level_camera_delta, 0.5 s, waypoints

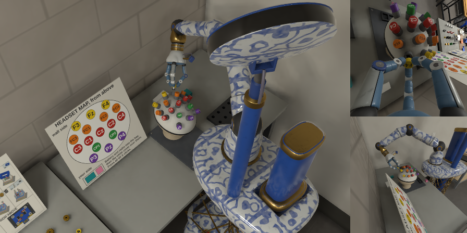R -14 1357 1244, -9 68 -73, -94 -29 -15, 15, tips 0 -16 146, 14 8 146, -13 8 146. Base. Camera 2331, -1 79 61, 100 1 0

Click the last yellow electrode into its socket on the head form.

R501505498500500500485t500511495i485491492m514492492 B500500500
